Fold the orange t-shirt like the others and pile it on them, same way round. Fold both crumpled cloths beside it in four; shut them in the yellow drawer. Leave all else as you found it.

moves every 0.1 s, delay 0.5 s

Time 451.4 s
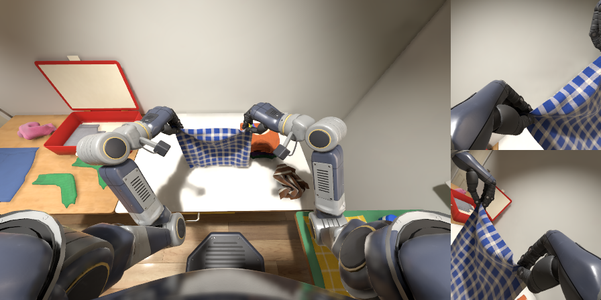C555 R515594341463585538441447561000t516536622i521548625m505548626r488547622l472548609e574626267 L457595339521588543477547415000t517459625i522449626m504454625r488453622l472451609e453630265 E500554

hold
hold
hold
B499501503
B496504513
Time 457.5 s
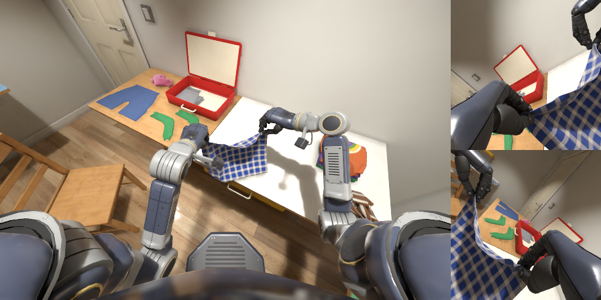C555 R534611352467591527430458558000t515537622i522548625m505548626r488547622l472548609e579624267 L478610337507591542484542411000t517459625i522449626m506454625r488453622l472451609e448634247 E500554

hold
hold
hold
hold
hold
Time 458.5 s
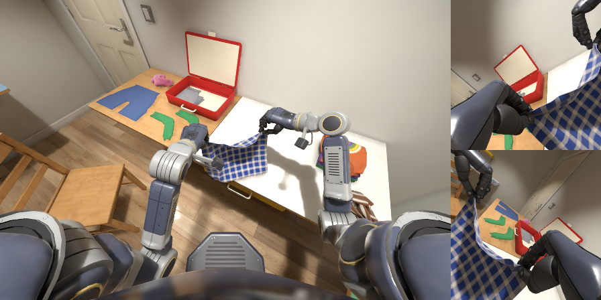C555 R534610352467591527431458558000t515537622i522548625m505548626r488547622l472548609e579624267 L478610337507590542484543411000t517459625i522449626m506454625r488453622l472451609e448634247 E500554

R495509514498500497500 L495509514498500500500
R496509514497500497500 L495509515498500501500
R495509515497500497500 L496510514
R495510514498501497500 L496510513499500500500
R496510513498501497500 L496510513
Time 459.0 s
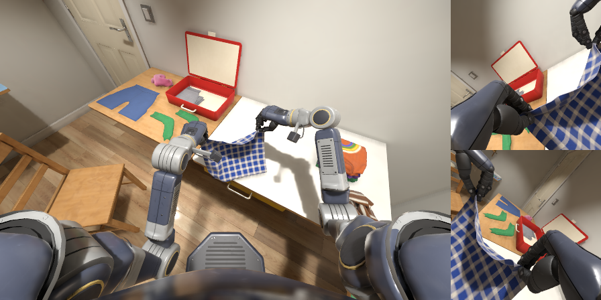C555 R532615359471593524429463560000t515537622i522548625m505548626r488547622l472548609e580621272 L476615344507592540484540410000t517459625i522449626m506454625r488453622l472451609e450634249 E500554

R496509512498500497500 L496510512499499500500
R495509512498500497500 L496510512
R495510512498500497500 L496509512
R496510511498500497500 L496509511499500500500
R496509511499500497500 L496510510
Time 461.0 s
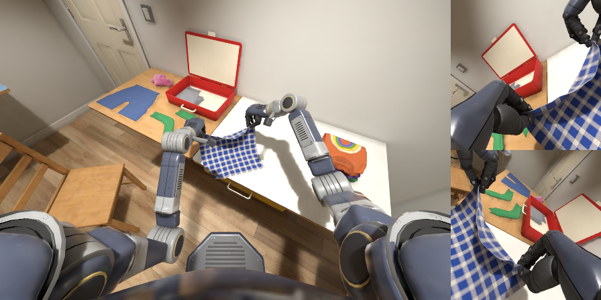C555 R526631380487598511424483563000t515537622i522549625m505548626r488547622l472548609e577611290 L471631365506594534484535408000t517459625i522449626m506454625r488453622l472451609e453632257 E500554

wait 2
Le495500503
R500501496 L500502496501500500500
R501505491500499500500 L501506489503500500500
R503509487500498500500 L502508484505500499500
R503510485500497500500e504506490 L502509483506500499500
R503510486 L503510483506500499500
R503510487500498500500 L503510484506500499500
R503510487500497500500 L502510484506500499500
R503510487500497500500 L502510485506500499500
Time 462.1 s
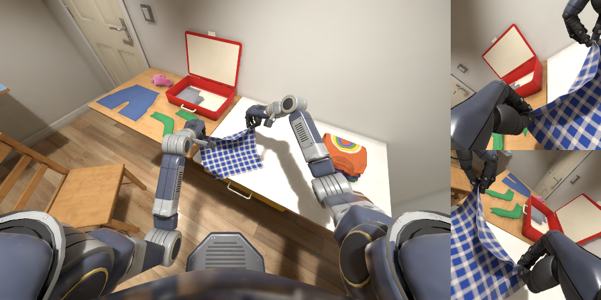C555 R527632378487598511424483563000t515537622i522549625m505548626r488547622l472548609e577612289 L471632363506593536484536408000t517459625i522449626m506454625r488453622l472451609e450633254 E500554

R503509487500498501500 L502509485506500499500
R503509488500498501500 L502509485506500499500
R503509488500498501500 L502509486506500499500
R503509488501497501500 L502509487505500499500
R503509488 L502510487505500499500
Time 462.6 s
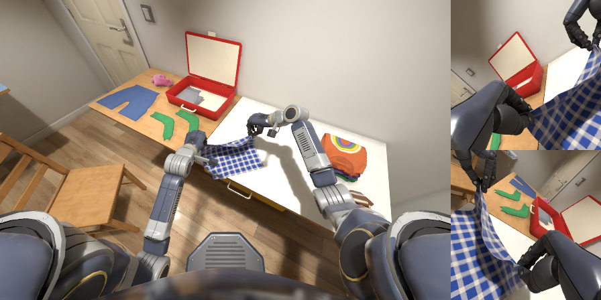C555 R528638371486598511421482559000t515537622i522549625m505548626r488547622l472548609e578616283 L473638355508588546485547413000t517459625i522449626m506454625r488453622l472451609e444634239 E500554

R503509489500498501500 L501510487506500499500
R502509489500498501500 L501509486506500499500
R502509489500498500500 L502509487505500499500
R502508490500498500500 L502509488504500499500
R503509490500498500500 L502509488504500499500
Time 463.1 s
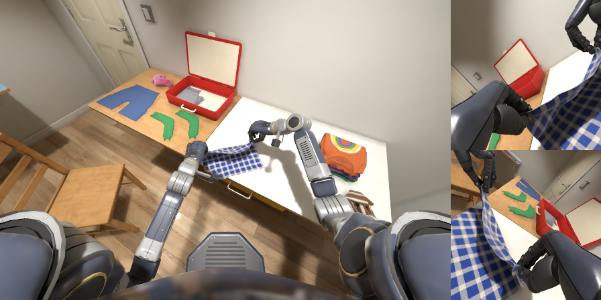C555 R530644365484598511419480555000t515537622i522549625m505548626r488547622l472548609e578621276 L474643348509583555485556419000t517459625i522449626m506454625r488453622l472451609e438632227 E500554

R503509490500498500500 L501510488504500499500
R502509490500498500500 L501510488504500499500
R502509491 L502510488504500500500
R502509491500498500500 L502510489503500500500
R502507492 L502506493503500499500e538489494
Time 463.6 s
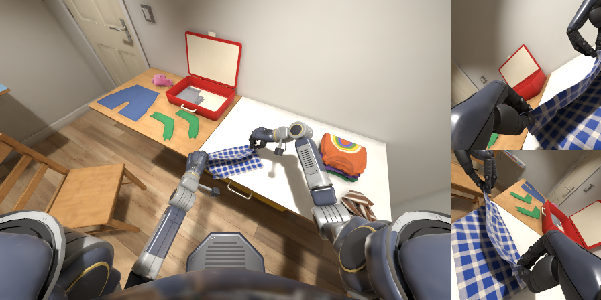C555 R531649360482598511417479552000t515537622i522548625m505548626r488547622l472548609e577624270 L475648341511577563486564424000t517459625i522449626m506454625r488453622l472451609e438629216 E500554

Le522494498
L499500499
hold
hold
hold
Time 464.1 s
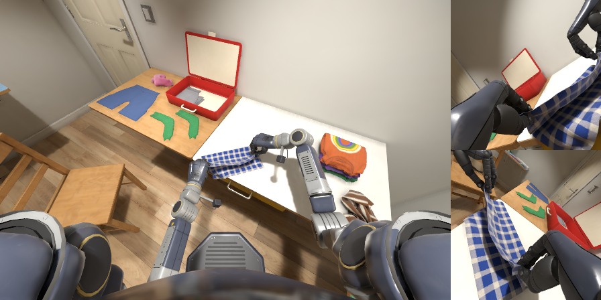C555 R533654355482598510416479549000t515537622i522548625m505548626r488547622l472548609e575626266 L476653336512572568487569429000t517459625i522449626m506454625r488453622l472451609e457623207 E500554

hold
hold
hold
Le496501500
Le491503500
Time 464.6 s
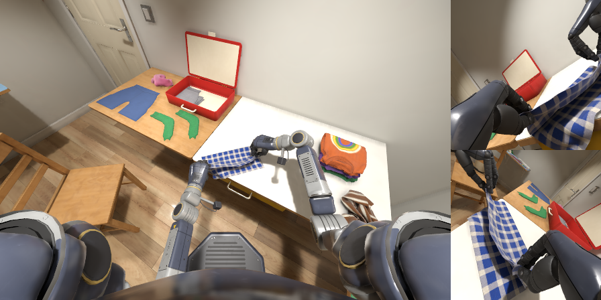C555 R533655354482598510415479549000t515537622i522548625m505548626r488547622l472548609e574627265 L477654335512571569487570430000t517459625i522449626m506454625r488453622l472451609e463622206 E500554

Le488504500
Le487503501
Le489502501
Le491502501
Le492502501
R501501497500500499500 L500502497501500500500
R501503495 L500504494502500500500
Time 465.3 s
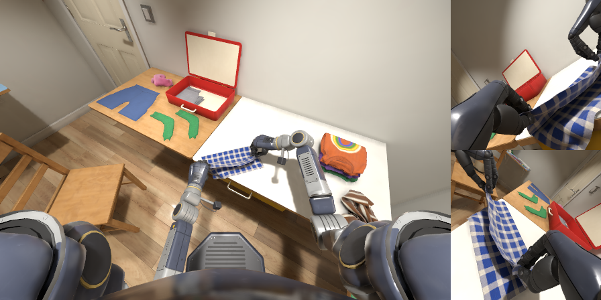C555 R533655354482598510415479549000t515537622i522548625m505548626r488547622l472548609e574627265 L477654335512571569488570430000t517459625i522449626m506454625r488453622l472451609e459622206 E500554

R501505494500500499500 L501506492503500500500
R501505493499500498500 L502506492503500499500e506497496
R502506493 L501506493502500499500e504497497
R502507493499500499500 L501507492502500500500e506496497
R501507493499500498500 L501508492502500500500e508496497
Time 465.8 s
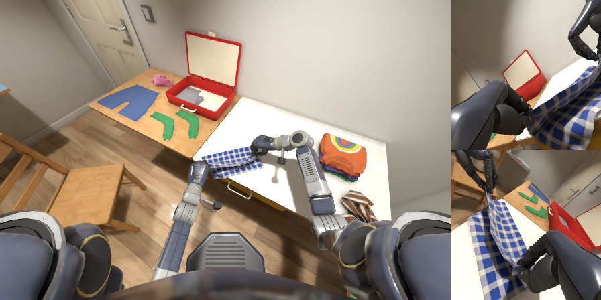C555 R533656354482598510415480549000t515537622i522548625m505548626r488547622l472548609e574627264 L477654335512571570488571430000t517459625i522449626m506454625r488453622l472451609e456623206 E500554

R500507493 L501509493502500499500
R501507493499500498500 L501508493503500499500
R501507494499500498500 L501509493
R500505495499500498500 L500507495501500500500e499500500
L499502498501500500500
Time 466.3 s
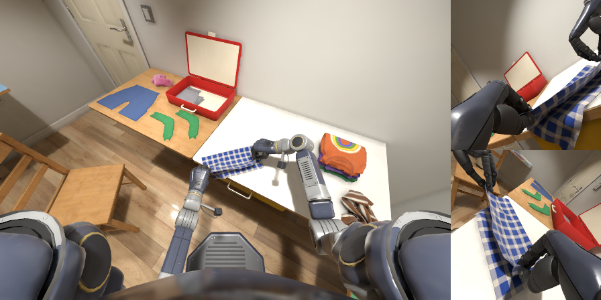C555 R535659350484598509415482550000t515537622i522549625m505548626r488547622l472548609e573628261 L478658331512567573488574434000t517459625i522449626m506454625r488453622l472451609e460621203 E500554

L500500499
hold
hold
hold
R500500499
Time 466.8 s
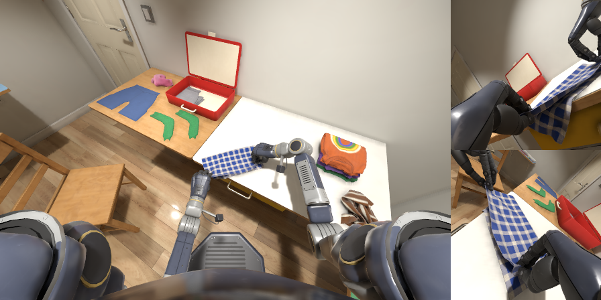C555 R535663347488599507414486550000t515537622i522549625m505548626r488547622l472548609e571629259 L478662328513565575489576436000t517459625i522449626m506454625r488453622l472451609e462620203 E500554

R500502500499500498500 L499500499
R499503500498500496500 L499501499
R499501500498500496500
L500500500
hold
hold
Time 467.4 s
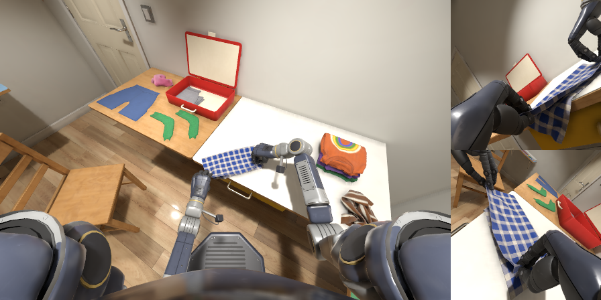C555 R535663347489599506414487550000t515537622i522549625m505548626r488547622l472548609e571629259 L478663328513564575489577437000t517459625i522449626m506454625r488453622l472451609e462620203 E500554

L499500499
R500500499t504525489i497481490m500490493r500502500l500502500 Lt503466482i497521490m499508495r499498500l500498500
R502500498t502511496i499498498m499503497r499508500l498510501 Lt501484492i498506496m499496498r499489501l498491501
R503500497t500493502i500514501m499517500r499518501l499521501 Lt499508499i499488500m499478503r499479501l499480501
R503499497t500484503i499519501m502521500r499519501l500522500 L500499498t499519500i500481499m501476501r500481501l500479500
R503499497t500480504i499519500m501518500r501513500 L499499497t499524501i500481499m501480500r501485500
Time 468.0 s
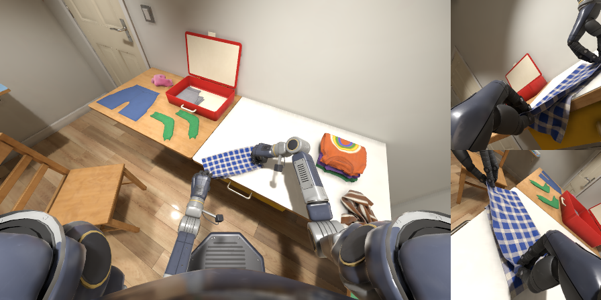C555 R535664348493600504414492550000t515537622i522549625m505548626r488547622l472548609e572629261 L478663328513564575489576437000t517459625i522449626m506454625r488453622l472451609e462620203 E500554

R503499497500500499500t500488501r501509499l501507499 L499499497t499516501i500487500m501490499r501492499l501493499
R503500497t500496500i500505499r501506499l501503500 Lt500505500i500496500m500496500l501496500
R503500497m500501500 L500499497m500499500l501498500
R503499497499500500500 L499499497m500501500
R502499497 L499499496i500501500
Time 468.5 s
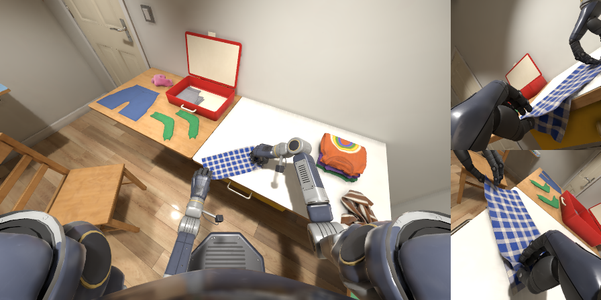C555 R537664347493600504414492550020t515529624i521564626m504566626r487565623l471569610e572629260 L478663328513564575489576437019t515469624i521436625m504434626r487434623l471431610e462620203 E500554

R502499498 L499498496500501500500
R502499498 L498498495499504500500
R502497498501500500500e504499499 L498497494499505500500
R502496498501500501500 L497496492499505500500
R502495498 L497495490499506500500
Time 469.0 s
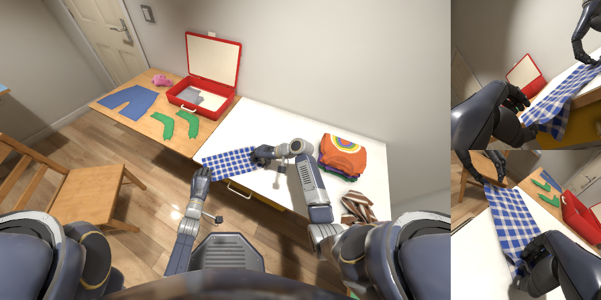C555 R539664345493600503414493550035t515522624i521572625m504572625r488572621l473574610e572629259 L478663326513564575489577437035t515478624i521428625m504428625r488428622l473426609e462619202 E500554

R502494497 L497494489499506500500
R502494498501499501500 L496494488499505500500
R502493498 L496494487499506501500
R501494498500500501500 L497495489499505501500
L498497494
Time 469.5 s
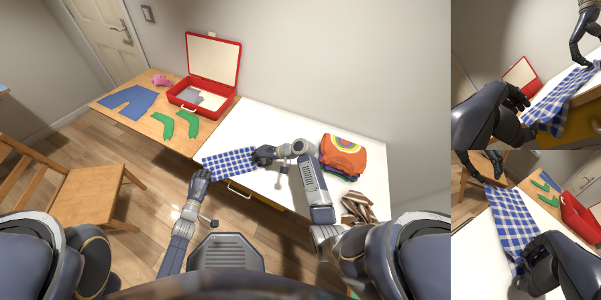C555 R540663345493600504414491550035t515522624i521572625m504572625r488572621l473574610e573629258 L477661323519566573484575436034t515478624i521429625m504429625r488428622l473426609e456619200 E500554

hold
hold
hold
hold
R502494499501501500500 L495499500500505499500t500503500i500497500m500497500r500497500l500497500
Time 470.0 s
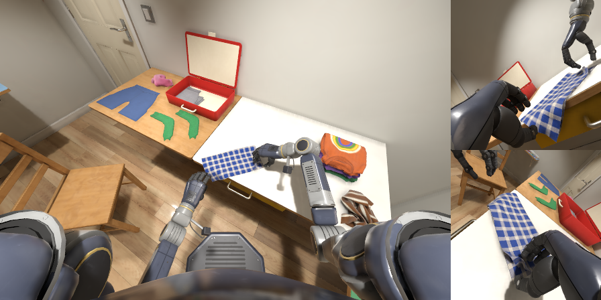C555 R541660344491599505414490550035t515522624i521572625m504572625r488572621l473574610e573629258 L476659317525567570477574437034t515478624i521429625m504429625r488428622l473426609e445617196 E500554

R505489498501503500500 L490498501500511500500t500506500i500494500m500494500r500494500l500493500
R506487498501504501500 L488497503500513500500i500494500m500494500
R506488499500503501500 L488497504501512500500
R507489500500503501500 L489498505501512500500
R508490500501503501500 L490499505500512500500
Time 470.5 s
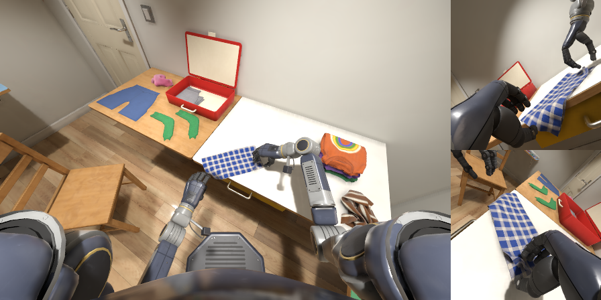C555 R541660344491599505414490550035t515522624i521572625m504572625r488572621l473574610e573629258 L476658317525567570477574437034t515478624i521429625m504429625r488428622l473426609e444617195 E500554

R508490500501503501500 L491499506499512500500
R508491500500503500500 L491499506500512500500e485506519
R508492501500503500500 L491499506500512500500e490507519
R508492501501504501500 L491499506500512500500
R508493501501504501500 L491500507501512500500
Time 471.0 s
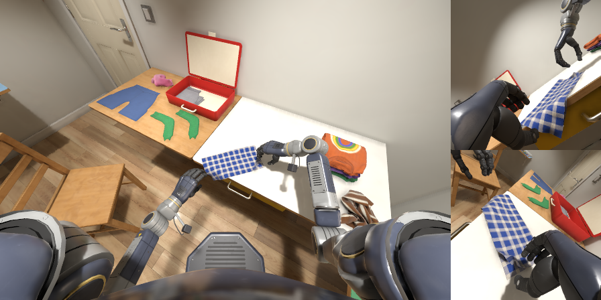C555 R545654344490599507417488555035t515522624i521572625m504572625r488572621l473574610e574629257 L471657319542567562462574445046t515484624i521422625m504422625r488422622l473419609e426619203 E500554

R509494501501504501500 L491501508501512499500
R510494502501504501500 L493501509501513499500
R510494503501505501500 L494502509501513499500
R511495504500505501500 L494503510500513499500
R511496504500504501500 L494504511500513499500
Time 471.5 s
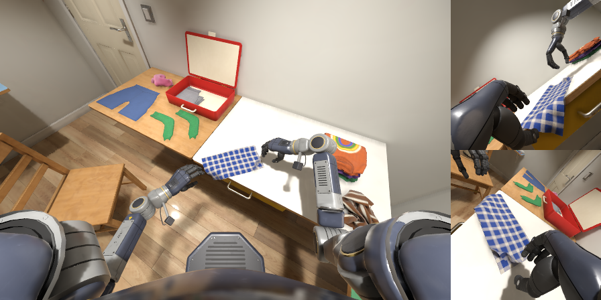C555 R549649345489599509421486560035t515522624i521572625m504572625r488572621l473574610e574629256 L466657323555567550450574455046t515484624i521422625m504422625r488422622l473419609e417622213 E500554

R511496504501504501500 L495504512501513499500
R511497504501505500500 L497503512501511499500
R507498502 L499500508501507500500
hold
hold
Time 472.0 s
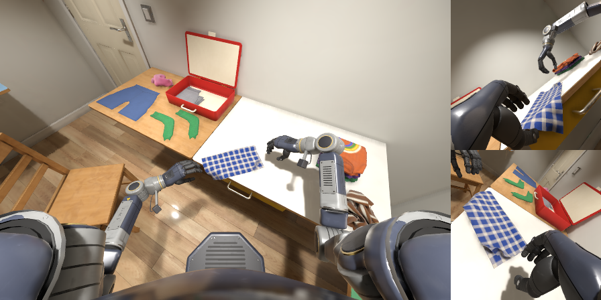C555 R555646347488599510427484566035t515522624i521572625m504572625r488572621l473574610e575629256 L463659327567565535442576469046t515484624i521422625m504422625r488422622l473419609e415626229 E500554

hold
R497494498501500501500 L491490495500501500500
R493487498 L482480491500502501500
R492484497 L478475490500502501500e489493490
R492484497 L479475489500502501500
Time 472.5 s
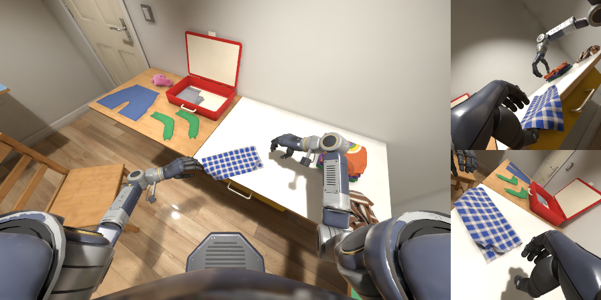C555 R558646348488599512430483570035t515522624i521572625m504572625r488572621l473574610e576628256 L462660331572564526439576478046t515484624i521422625m504422625r488422622l473419609e409625243 E500554

R492485497501500501500 L479475489499502501500
R493485497 L479476489499503500500
R493485497501500501500 L479476490500503500500
R492485497 L479475490500502501500e489490495
R492485497 L479475490500502501500e490490495
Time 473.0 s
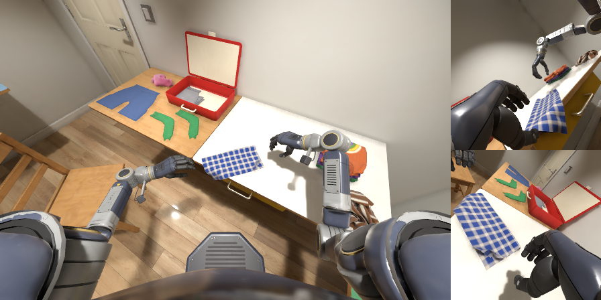C555 R556640348487598513431482570035t515522624i521572625m504572625r488572621l473574610e576628257 L455651328572565524438576480046t515484624i521422625m504422625r488422622l473419609e405623240 E500554

R493486497501500501500 L481477490500502500500e489490496
R496491498 L489486493500502500500e492494498
hold
hold
R501500499 L501500500
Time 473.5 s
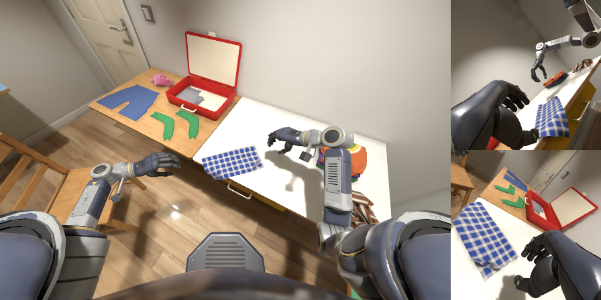C555 R552633347486598514431480570035t515522624i521572625m504572625r488572621l473574610e577628258 L444639323572567521436575481046t515484624i521422625m504422625r488422622l473419609e398617236 E500554

hold
hold
hold
L501499501501499499500
L502497503503497498500
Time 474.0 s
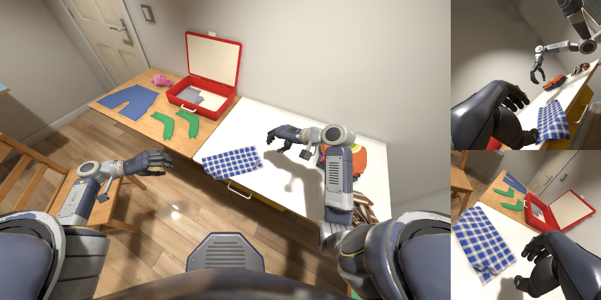C555 R550629346485598515431479569035t515522624i521572625m504572625r488572621l473574610e578627259 L439633320572567519435574483046t515484624i521422625m504422625r488422622l473419609e395615235 E500554

L503495506505495496500e504502496
L504493509507492495500e504502495
L503492513509490494500e507505494
L503490516510488492500e509507494
L501489519511485491500e511508493
L499487521511482491500e514508492
L495486524511479490500e516509491
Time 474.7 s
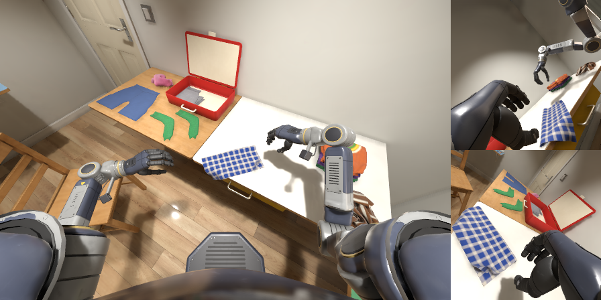C555 R550629346485598515431479569035t515522624i521572625m504572625r488572621l473574610e577627259 L439632322573563525439577484046t515484624i521422625m504422625r488422622l473419609e396616234 E500554

L490486525511476490500e518510492
L485487526510473490500e520511492
L480489526507471490500e522511493
L476494525504470490500e524511494
L472500523500469490500e526511496
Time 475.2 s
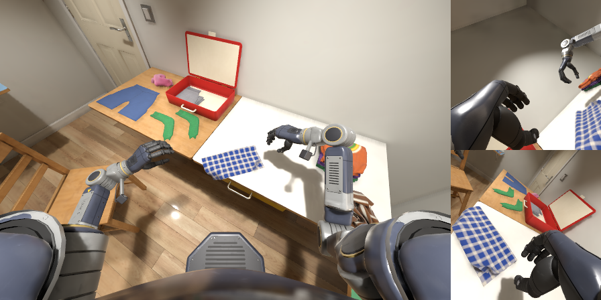C555 R550629346485598515431479569035t515522624i521572625m504572625r488572621l473574610e577627259 L440626333571545554455588485046t515484624i521422625m504422625r488422622l473419609e401619230 E500554

L471506521496469490500e527512497
L473513519492471490500e528511500
L478520516487474490500e530511503
L486526514484478490500e531510505
L497529512481484490500e530509508
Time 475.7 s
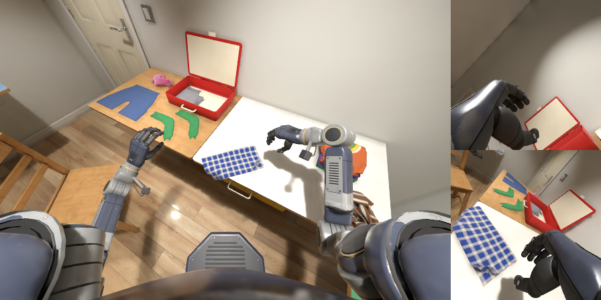C555 R550629346485598515431479569035t515522624i521572625m504572625r488572621l473574610e577627259 L429619349540524589481597483046t515484624i521422625m504422625r488422622l473419609e412625226 E500554

L511529511479491490500e530508511
L524525511479499490500
L536518512481507490500e528506518
L546509512484513491500e526504521
L555498510488519493500
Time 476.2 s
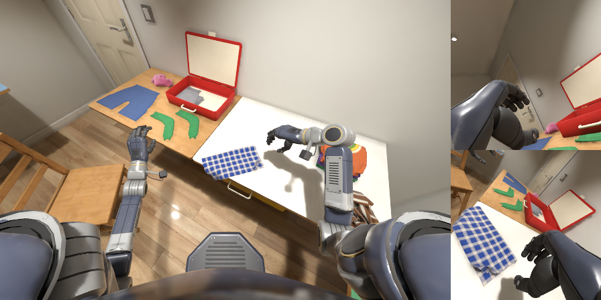C555 R550629346485598515431479569035t515522624i521572625m504572625r488572621l473574610e577627259 L415629360498538592513592463046t515484624i521422625m504422625r488422622l473419609e428630227 E500554

L556489507492524495500
L554484503496528497500e516501526
L548482499499529499500e509500525
L536484494501527501500e504499524
L526490490501526501500e500498522
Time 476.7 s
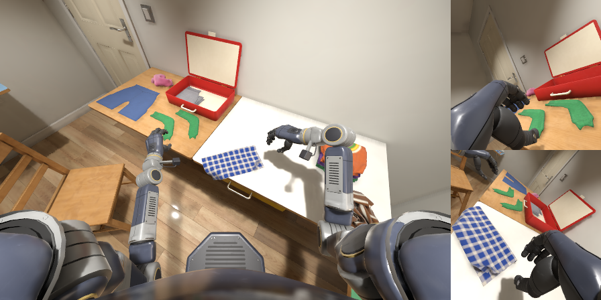C555 R550629346485598515431479569035t515522624i521572625m504572625r488572621l473574610e577627259 L430642366510568573526569432047t515484624i521422625m504422625r488422622l473419609e443634235 E500554

L517495488501524501500e496498520
L509497486501522502500e493498517
L505498483502520502500e492499515
L501498482503520502500e490499514
L497497481504519502500e488498513
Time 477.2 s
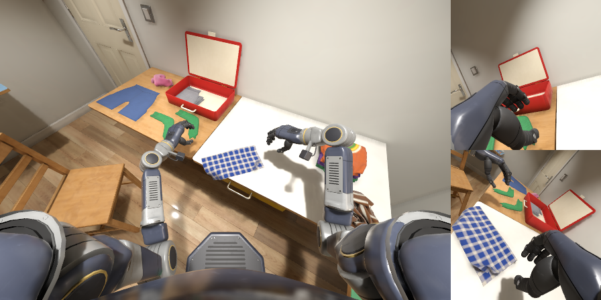C555 R550629346485598515431479569035t515522624i521572625m504572625r488572621l473574610e577627259 L459634367543572554491563423047t515484624i521422625m504422625r488422622l473419609e449634247 E500554

L494496479505518502500e487497511
L492496478505518502500e486497510
L489497478505517502500e485497509
L487497478505516502500e485497507
L487498478505515502500e486498506
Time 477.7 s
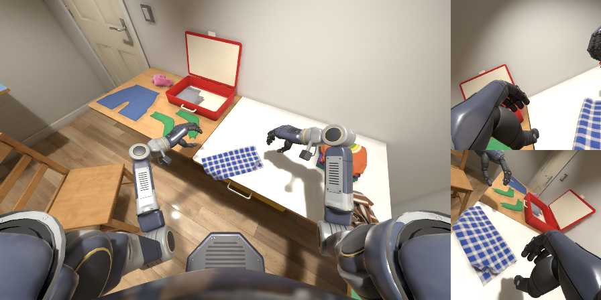C555 R550629346485598515431479569035t515522624i521572625m504572625r488572621l473574610e577627259 L465632358559572535459565436047t515484624i521422625m504422625r488422622l473419609e445633256 E500554

L486498478505513502500e486498504
L486498479504512501500e487498502
L486498480504511501500e487497502
L487499482504510500500e489497501
L488500484503508500500e490498501
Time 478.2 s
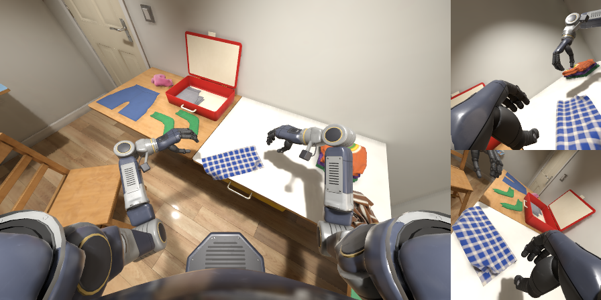C555 R550629346485598515431479569035t515522624i521572625m504572625r488572621l473574610e577627259 L460630346565572522439568459047t515484624i521422625m504422625r488422622l473419609e438632260 E500554

L490500486502507501500e491498501
L491499488502506500500e493498501
L493499490502504500500e494499501
L495500493501503500500
L498499496
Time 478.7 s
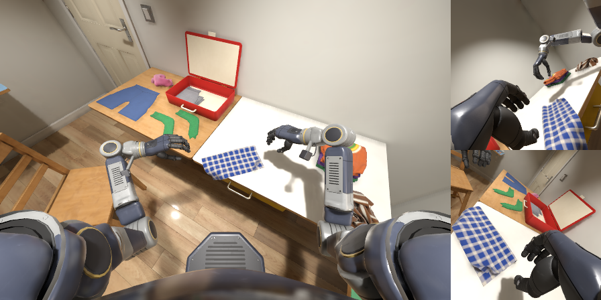C555 R550629346485598515431479569035t515522624i521572625m504572625r488572621l473574610e577627259 L453630335568572514431569480047t515484624i521422625m504422625r488422622l473419609e431631261 E500554

hold
hold
L500500499
hold
hold
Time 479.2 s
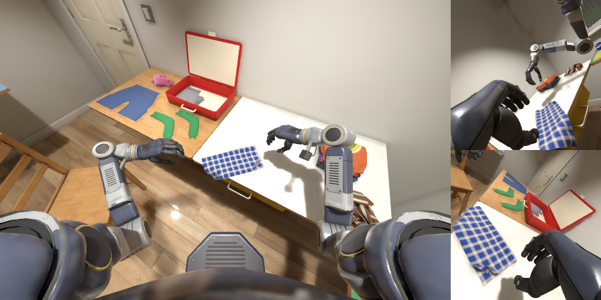C555 R550629346485598515431479569035t515522624i521572625m504572625r488572621l473574610e577627259 L448629330569572510429570489047t515484624i521422625m504422625r488422622l473419609e428630261 E500554

hold
R500501499 L500501499
R500507499e504506501 L500507499e499507501
R500516499e504515501 L500516499e499516501
R500523499e501521500 L500522499e499521500
R500526499e498522499 L500526500e500521500
R500523499e499521500 L500524499e500521500
R500520499e500520501 L500521499e500520501
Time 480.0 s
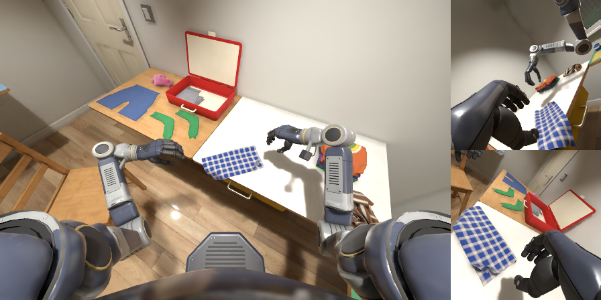C555 R550630346485598515431479569035t515522624i521572625m504572625r488572621l473574610e577627259 L448630329569572510429570490047t515484624i521422625m504422625r488422622l473419609e428630261 E500554

R500519499e501519502 L500518499e499520501
R500517499e501519502 L500517499e499520501
R500512499e503517504 L500512499e499519502
hold
hold
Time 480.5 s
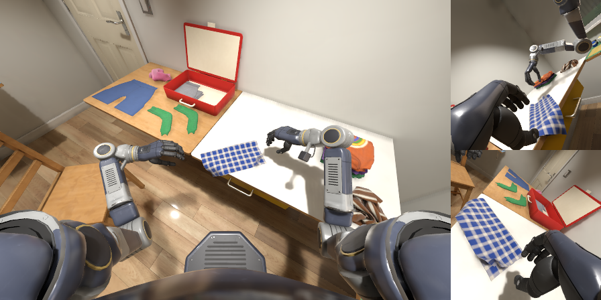C555 R550631346485598515431479569035t515522624i521572625m504572625r488572621l473574610e577626258 L448631329569572510429570489047t515484624i521422625m504422625r488422622l473419609e428629261 E500554

hold
hold
hold
L509510506500501499500t500499500r500502500l500503500
L518519512501503498500t500494500i500503500m500502500
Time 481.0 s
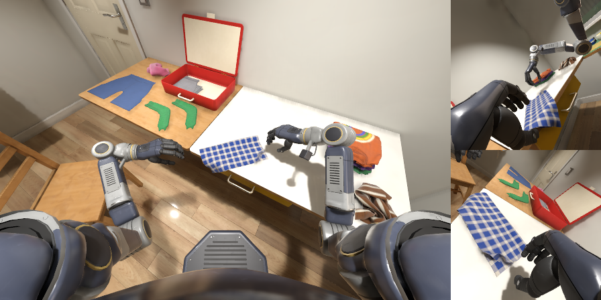C555 R550629346485598515431479569035t515522624i521572625m504572625r488572621l473574610e578627259 L448629329569572510429570489047t515484624i521422625m504422625r488422622l473419609e428630261 E500554

L520521514501503498500t500498500l500502500
L519519513501503497500t500494500i500503500
L518518511500503497500t500501500i500501500m500501500
L517516510500502498500
R500500499 L515514508501502498500
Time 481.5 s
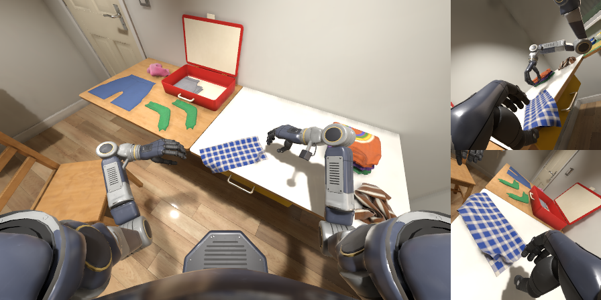C555 R550629346485598515431479569035t515522624i521572625m504572625r488572621l473574610e578627259 L451632331570571509430570490046t515484624i521422625m504422625r488423622l473421609e428630262 E500554

L514512507501502497500
L513510505500503497500
L511508504500503498500
L510506503501501499500
L510504502
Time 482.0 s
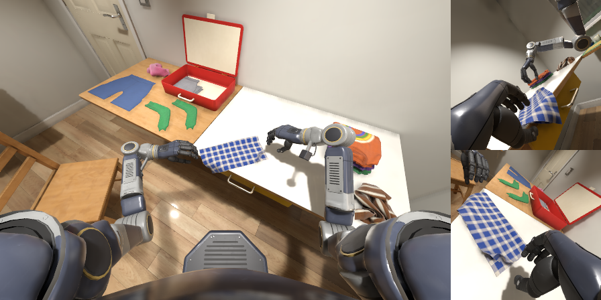C555 R550629346485598515431479569035t515522624i521572625m504572625r488572621l473574610e578627259 L461642338574568505433574495041t515481624i521425625m504425625r488424622l473422609e429629266 E500554

L509503500
L508503500
L507502499
L506501498
L504500498
